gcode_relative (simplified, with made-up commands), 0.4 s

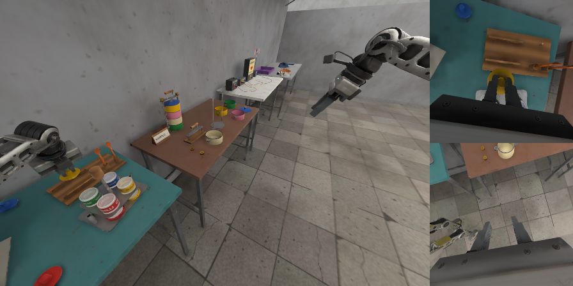R 510 -476 349, 32 26 -91, 69 -72 4, 44. L 604 431 157, 28 30 -91, 74 -67 0, 16. Base. Camera 125 -20 557, 78 -18 -60, -23 -97 0

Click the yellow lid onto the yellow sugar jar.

T2 G91 G1 X24.4 Y-83.2 Z19.6 A-0.6 B0.5 C-3.9 S8.5
